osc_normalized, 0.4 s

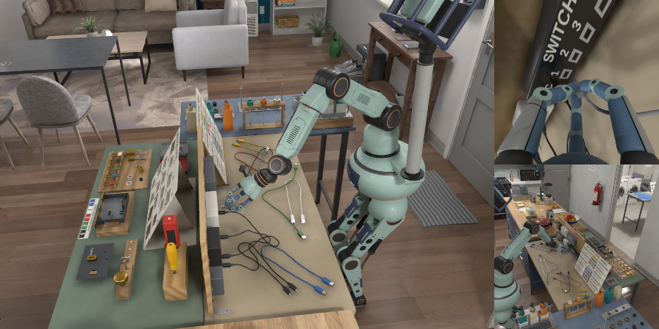R 653 254 938, 76 0 -65, -64 2 -76, 7, tips 0 -6 145, 13 6 146, -13 7 146. Base. Camera 707 1479 1965, -8 -82 -57, -99 11 -2

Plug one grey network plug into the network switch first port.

[0.056, 0.000, 0.014, -0.005, -0.088, -0.035, 1.00, 0.000, 0.006, 0.000, -0.025, -0.008, -0.013, 0.031, -0.012, -0.022, 0.000, 0.000, 0.000]
